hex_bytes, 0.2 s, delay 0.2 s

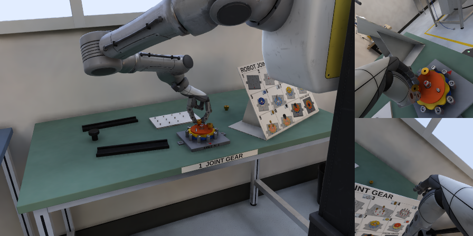R 501 161 1270, 0 100 0, -35 0 94, 104, tips 9 -10 133, 25 112 135, 7 113 135, -11 113 131. L 63 442 1078, -2 100 1, -98 -1 -20, 15, tips 16 -36 133, 26 -66 134, 6 -67 135, -11 -45 62. Base. Camera 514, -2 37 93, 100 5 0

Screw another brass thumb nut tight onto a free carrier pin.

8058048008008008000008008008008008008008008008008008008007F97FC800807800D4AFE97F37FF7FF8008008008008008008007EE7FE800800800
